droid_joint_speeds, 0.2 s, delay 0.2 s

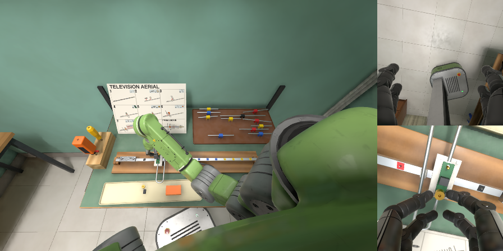R joints -26 -1 33 83 120 144 65, 466 -23 78, 7 -1 -100, 13 99 0, 20, tips 18 -18 147, 18 18 146, -18 12 145, -18 -12 145. L joints 100 -29 72 74 69 -158 132, 19 541 134, 0 0 -100, 96 -28 0, 126, tips 18 74 147, 18 -74 147, -18 -74 147, -18 74 147. Torso joints 801. Base. Head -25 55. Camera 97 -29 777, 52 -24 -82, -42 -91 0

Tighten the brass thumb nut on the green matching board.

[0.00, 0.00, 0.00, 0.00, 0.00, 0.00, 0.00, 0.87, 0.000, 0.021, -0.005, 0.000, -0.009, 0.000, 0.000, -0.016, 0.003, 0.000, 0.016, 0.003, 0.00, 0.00, 0.00, 0.00, 0.00, 0.00, 0.00, 0.00, 0.000, 0.000, 0.000, 0.000, 0.000, 0.000, 0.000, 0.000, 0.000, 0.000, 0.000, 0.000, 0.000, 0.000, 0.000, 0.00, 0.00, 0.00]
